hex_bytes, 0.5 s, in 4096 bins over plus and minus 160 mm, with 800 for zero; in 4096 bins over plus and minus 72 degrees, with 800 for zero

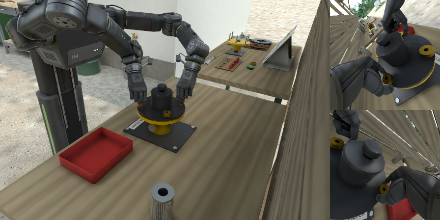R -74 435 772, 0 100 1, 36 1 -93, 16, tips 13 19 105, 13 59 105, 5 37 61, -9 33 55, -18 32 49. L 84 433 815, 1 100 2, 45 -2 89, 18, tips 12 -18 104, 12 -60 106, 5 -37 62, -8 -34 55, -18 -33 49. Base. Camera 572, 2 51 86, 100 -4 0

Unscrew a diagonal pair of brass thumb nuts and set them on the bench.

8027FA7FD804801503FFF8068C37C281C7487C87FC7FE7E28017FF7D87FC8087F4801807800804806504FFF80F72A7D281E8B27C68008037E48008027E37FE8007E4800800800
